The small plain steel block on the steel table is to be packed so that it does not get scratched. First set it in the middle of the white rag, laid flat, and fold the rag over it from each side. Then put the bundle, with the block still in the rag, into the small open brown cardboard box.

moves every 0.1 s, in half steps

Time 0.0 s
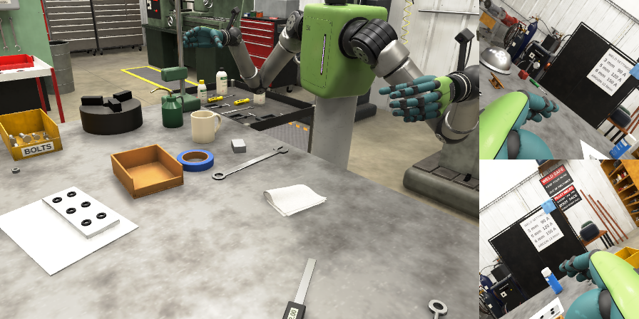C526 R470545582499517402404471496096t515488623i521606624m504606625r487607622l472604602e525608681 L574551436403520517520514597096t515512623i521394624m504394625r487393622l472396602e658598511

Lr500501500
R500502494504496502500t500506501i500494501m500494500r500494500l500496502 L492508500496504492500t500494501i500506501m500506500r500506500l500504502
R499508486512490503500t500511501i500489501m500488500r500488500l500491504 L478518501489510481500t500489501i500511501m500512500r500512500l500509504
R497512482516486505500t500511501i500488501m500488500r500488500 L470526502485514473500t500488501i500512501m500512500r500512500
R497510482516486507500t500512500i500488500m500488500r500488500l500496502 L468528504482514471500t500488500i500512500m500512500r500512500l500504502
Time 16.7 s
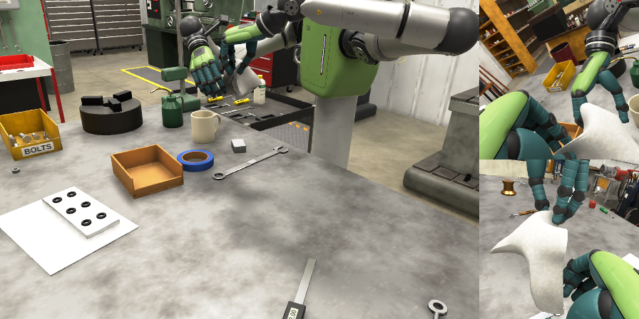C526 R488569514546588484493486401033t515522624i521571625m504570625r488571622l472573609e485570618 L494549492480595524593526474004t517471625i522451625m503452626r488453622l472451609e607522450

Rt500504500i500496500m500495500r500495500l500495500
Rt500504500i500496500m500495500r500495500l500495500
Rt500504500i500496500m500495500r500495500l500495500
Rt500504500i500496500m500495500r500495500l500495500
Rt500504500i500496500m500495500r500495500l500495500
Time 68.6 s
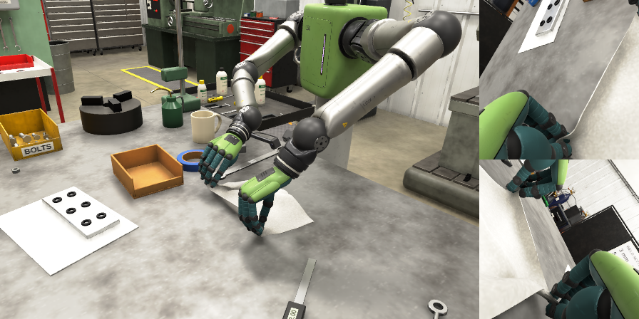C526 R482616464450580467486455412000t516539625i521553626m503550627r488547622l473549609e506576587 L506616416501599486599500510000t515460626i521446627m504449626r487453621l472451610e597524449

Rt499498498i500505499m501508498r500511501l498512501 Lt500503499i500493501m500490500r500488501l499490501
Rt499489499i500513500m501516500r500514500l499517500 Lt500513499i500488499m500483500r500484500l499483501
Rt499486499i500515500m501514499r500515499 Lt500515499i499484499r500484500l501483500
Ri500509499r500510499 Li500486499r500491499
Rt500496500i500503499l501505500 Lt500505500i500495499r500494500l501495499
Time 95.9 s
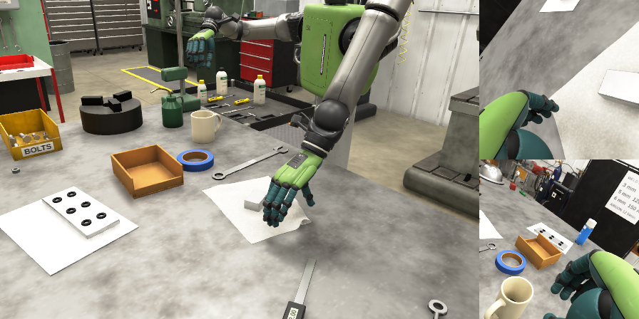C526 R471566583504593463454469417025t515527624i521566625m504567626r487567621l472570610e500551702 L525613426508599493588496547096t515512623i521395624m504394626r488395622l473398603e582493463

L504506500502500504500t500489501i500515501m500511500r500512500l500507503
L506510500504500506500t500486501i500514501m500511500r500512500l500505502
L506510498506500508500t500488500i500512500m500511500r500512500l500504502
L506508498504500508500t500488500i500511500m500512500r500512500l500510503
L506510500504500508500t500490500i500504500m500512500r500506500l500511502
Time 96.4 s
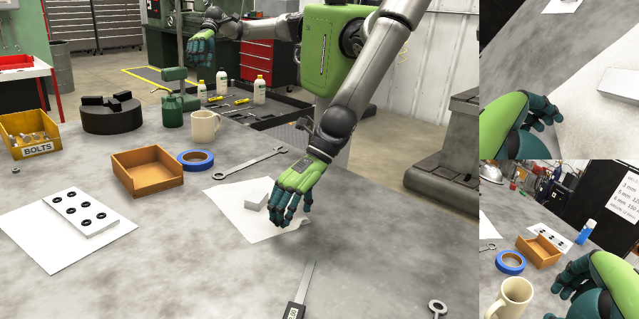C526 R471566583504593463454469417025t515527624i521566625m504567626r487567621l472570610e500551702 L526615426503600496588499547065t515494624i521416625m504411626r488414622l472410609e589498459

L504510500504500508500t500495500i500504500m500505500r500505500l500506500
L504510500504500506500t500497500i500502500m500505500r500503500l500502500
L502508500502500504500t500491499i500507499m500502499
L500506500t500499500i500501500m500502500
L500506500t500501500i500499500m500501500
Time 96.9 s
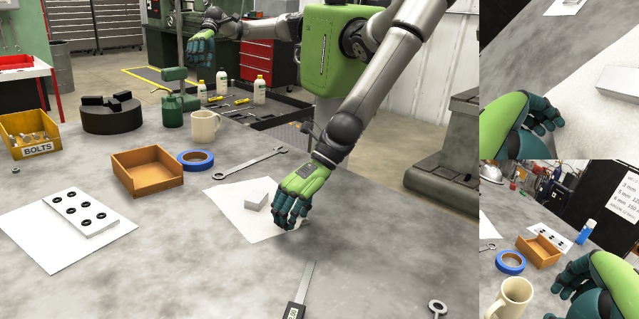C526 R471566583504593463454469417025t515527624i521566625m504567626r487567621l472570610e500551702 L527618426498600499588502547048t515484624i521422625m504419625r488419622l472417610e596502456

L502508500
L502508500
L500508500
L498506500
L500506500
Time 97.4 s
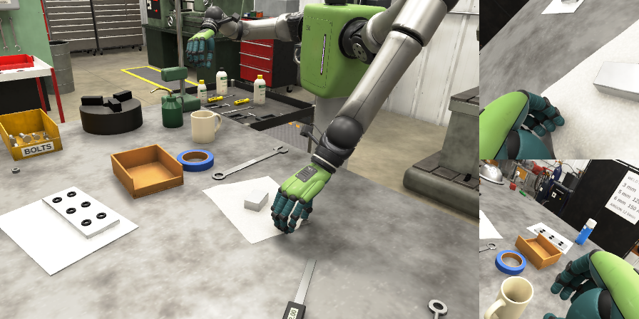C526 R471566583504593463454469417025t515527624i521566625m504567626r487567621l472570610e500551702 L527620426498600499588502547052t515487624i521420625m504419625r488419622l472417610e595504455

L500506500
Lt500499500
L502506500
L502506500
hold
Lt500494500i500505500m500505500r500505500l500504500
L500506500
Li500505500m500505500r500505500
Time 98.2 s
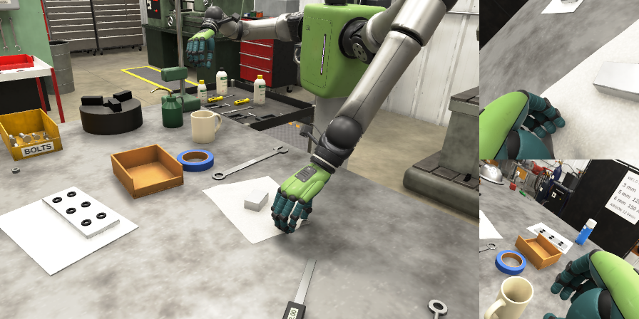C526 R471566584504593463454469417025t515527624i521566625m504567626r487567621l472570610e500551702 L527620426499600499588502547046t514485624i521424625m504423625r488423622l472420610e595504455

L500506498t501495500i500505500m500505500r500505500l500504500
L498506498i500505500m500505500r500505500
L498506498t501496500i500505500m500505500r500505500l500504500
Lt501496500i500505500m500505500r500505500l500504500
L500506498t500495500i500505500m500505500r500505500l500504500
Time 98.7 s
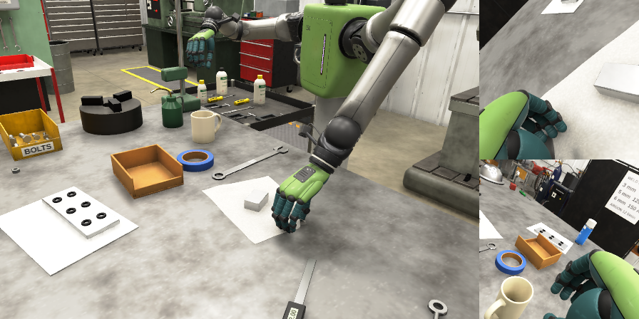C526 R471566584504593463454469417025t515527624i521566625m504567626r487567621l472570610e500551702 L526620426499600499588502547036t515482624i521431625m504430625r488430622l472426610e594504455

Li500505500m500505500r500505500l500505500
L500506498t500495500i500506500m500505500r500505500l500505500
L500506498t500495500i500506500m500505500r500505500l501505500
Lt500495500i500507500m500505500r500505500l501506500
L500506500t500494500i500508499m500505500r500505500l500506500
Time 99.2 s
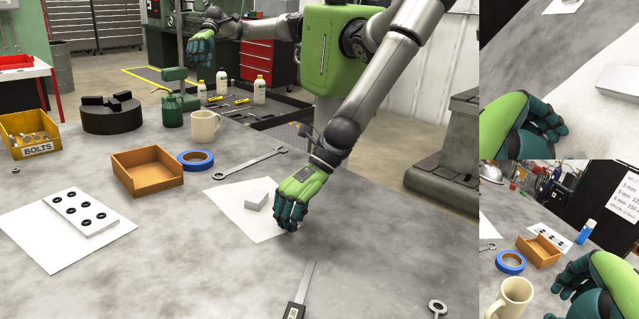C526 R471566584504593463454469417025t515527624i521566625m504567626r487567621l472570610e500551702 L526620425498600499588502547026t515478625i521437626m504438625r488438622l473434610e594504455

L500508500t500494500i500509499m500505500r500505500l500506500
L500508498t500493500i499509499m500505500r500505500l500506500
Lt500492500i499508499m500505500r500505500l500506500
L500508498t500493500i500501499m500505500r500505500l500506500
Lt500492499m500506499r500505500l500506500
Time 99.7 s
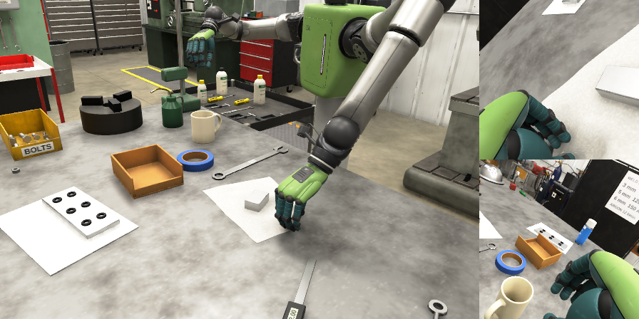C526 R471566584504593463454469417025t515527624i521566625m504567626r487567621l472570610e500551702 L525619425498600499588502547011t515472625i521446626m504445626r488446622l472444610e594504455

L500508498t500491499m500506499r500505500l500506500
Lt500497499m500506499r500505500l500505499
Lt501496499m500501499r500502500l501502499
L502508500t501489497i499504499m500502498r500501500
Lt502482495i499507498m500504498
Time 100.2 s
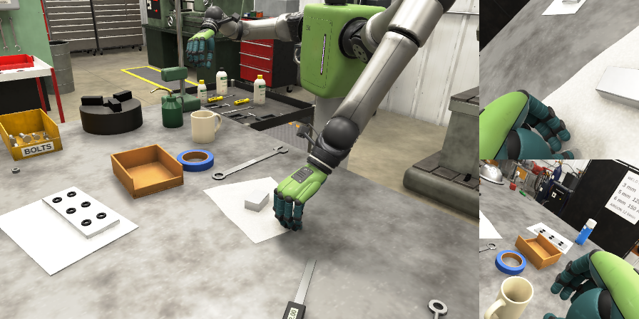C526 R471566584504593463454469417025t515527624i521566625m504567626r487567621l472570610e500551702 L525620425498600499588502547007t514469625i521444625m504448625r488452622l473450609e594505455

Lt502479494i499509497m500505498
hold
Li500507497l500501500
Lm501505498r500501500
hold
Lt502485494
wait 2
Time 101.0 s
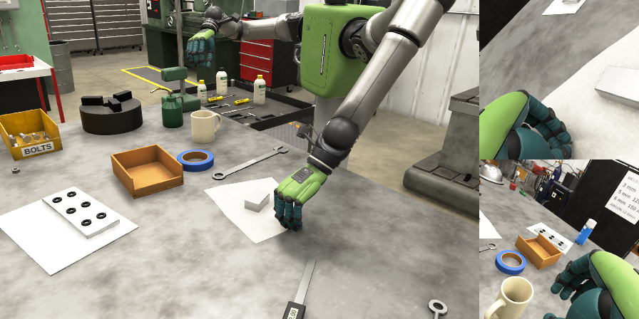C526 R471566584504593463454469417025t515527624i521566625m504567626r487567621l472570610e500551702 L525620425498600499588502547000t515462624i521447624m505449625r488453622l473451609e594505455

L496494504498498494500
L492482506493498488500
L488472509489500487500
L490474509491500488500
L494482504496500492500
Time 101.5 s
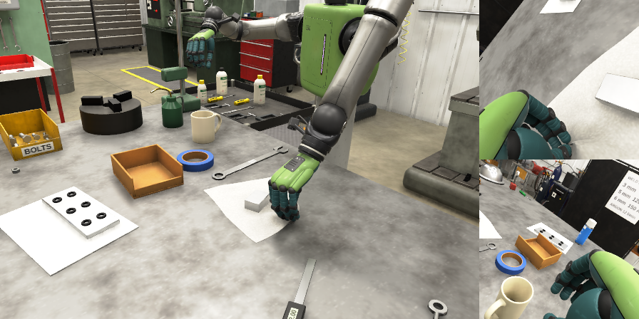C526 R471566583504593463454469417025t515527624i521566625m504567626r487567621l472570610e500551702 L523614427507599493588497547000t516461623i521447624m505449625r488453622l473451609e581495461

hold
hold
hold
hold
L492492504496500494500
L485486511491500488500
